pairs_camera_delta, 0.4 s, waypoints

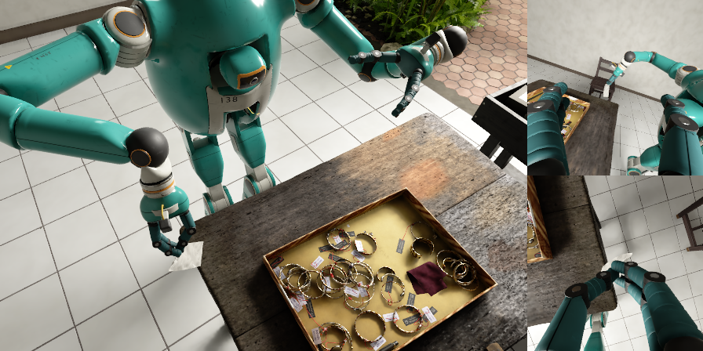R -179 148 733, 9 83 55, -94 25 -22, 0, tips 0 -3 146, 12 3 146, -12 5 148. L 243 -197 751, -82 49 -30, -56 -78 28, 126, tips 0 75 145, 12 -74 147, -12 -74 147. Camera 1603, 0 -62 -78

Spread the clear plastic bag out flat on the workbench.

R: position x=-27 y=+1 z=+22 rotation rx=-1.0 ry=-12.0 rz=-14.5 thumb thumb_x=+0 thumb_y=+10 thumb_z=-5 index index_x=+0 index_y=-5 index_z=-2 middle middle_x=+0 middle_y=-11 middle_z=-5 | L: position x=+0 y=+0 z=+0
